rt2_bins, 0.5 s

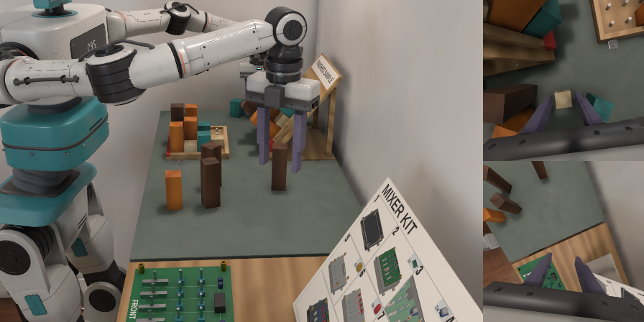R 606 -234 229, 0 0 -100, 93 -36 0, 58. L 473 619 27, 2 -12 -99, -99 -14 0, 58. Camera 663 -1207 675, -12 90 -42, 99 14 1

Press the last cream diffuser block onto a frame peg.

0 128 128 128 128 128 128 139 128 128 129 128 128 128 201
